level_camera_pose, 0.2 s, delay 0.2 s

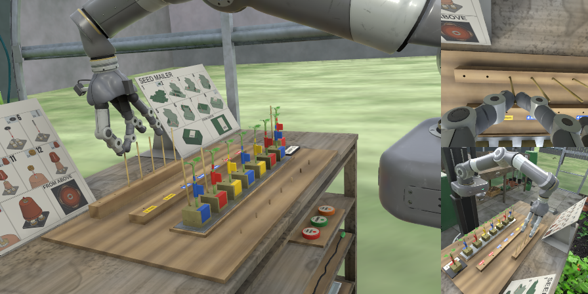R -253 236 962, 6 100 5, 47 -7 88, 0, tips 0 -12 176, 30 114 166, 0 11 178, -30 106 170. Camera 381, -2 26 96, 100 8 0
R437559490506600505547493588000t500500500i500500500m500500500r500500500

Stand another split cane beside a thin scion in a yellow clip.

R437555490506600505547493588000t500505498i500501499m500492497
